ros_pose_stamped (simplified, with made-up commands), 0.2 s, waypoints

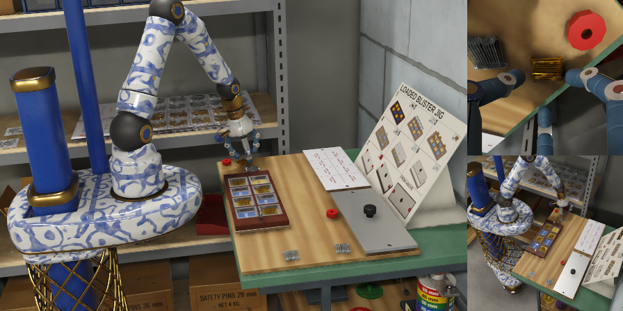R 396 290 40, 19 13 -97, -9 99 11, 50, tips 0 -33 147, 29 17 147, -29 16 147. Base. Camera 195 -1430 766, 8 92 -39, 99 -12 -6
pose: {position: {x: 0.3959, y: 0.2895, z: 0.0398}, orientation: {x: -0.041, y: 0.992, z: 0.060, w: 0.100}}
gripper: {position: 0.0501}
thumb: {thumb_x: 0.0000, thumb_y: -0.0330, thumb_z: 0.1469}
index: {index_x: 0.0289, index_y: 0.0166, index_z: 0.1468}
middle: {middle_x: -0.0286, middle_y: 0.0163, middle_z: 0.1469}
base: {forward: 0.0000, left: 0.0000, turn_left: 0.000}

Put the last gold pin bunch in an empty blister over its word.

pose: {position: {x: 0.3960, y: 0.2897, z: 0.0316}, orientation: {x: -0.040, y: 0.992, z: 0.060, w: 0.100}}
gripper: {position: 0.0452}
thumb: {thumb_x: 0.0000, thumb_y: -0.0290, thumb_z: 0.1469}
index: {index_x: 0.0259, index_y: 0.0147, index_z: 0.1468}
middle: {middle_x: -0.0256, middle_y: 0.0143, middle_z: 0.1469}
